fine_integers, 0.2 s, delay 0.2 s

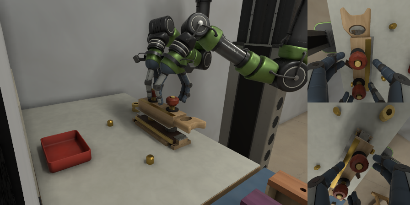R 423 -131 991, 0 0 -100, -86 -51 0, 66, tips 0 -42 146, 12 41 146, -12 41 146. L 432 -24 992, 0 0 -100, 98 -19 0, 66, tips 0 42 146, 12 -41 147, -12 -41 146. Base. Camera 884 429 1203, -60 -73 -34, -78 63 2
42276,-13075,99074,27310,-15526,-2,6629,0,-4242,14561,1151,4102,14609,-1152,4093,14626,43200,-2350,99150,-24246,-19960,-50,6607,0,4243,14554,1152,-4065,14655,-1152,-4084,14635,0,0,0

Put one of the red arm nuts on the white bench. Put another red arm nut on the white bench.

42358,-13051,98782,27314,-15516,-18,4302,0,-2998,14561,1152,2873,14670,-1151,2863,14686,43277,-2320,98759,-24233,-19958,-42,4284,0,3003,14556,1151,-2836,14656,-1151,-2856,14636,-14,9,0
